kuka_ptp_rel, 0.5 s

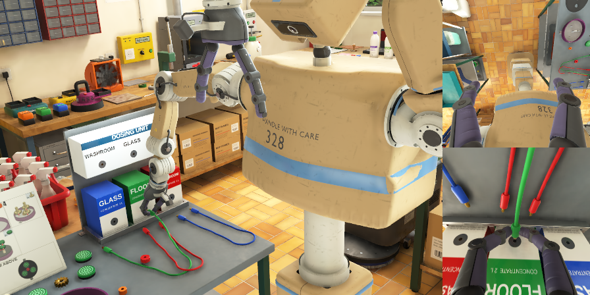R joints -15 87 -60 86 -13 -26 87, 77 -719 870, 1 -46 -89, 100 2 0, 9, tips 0 -14 145, 0 11 146. L joints 165 -10 -147 68 -4 94 -60, 340 65 1463, 0 0 -100, 0 -100 0, 126, tips 0 75 146, 0 -74 147. Torso joints 670. Base. Camera 820 631 1660, -59 -73 -35, -76 65 -7

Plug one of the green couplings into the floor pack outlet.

R: PTP_REL {A1 0.33, A2 -0.90, A3 0.31, A4 -5.26, A5 0.08, A6 4.24, A7 -1.62}
R: GRIP(0.6)
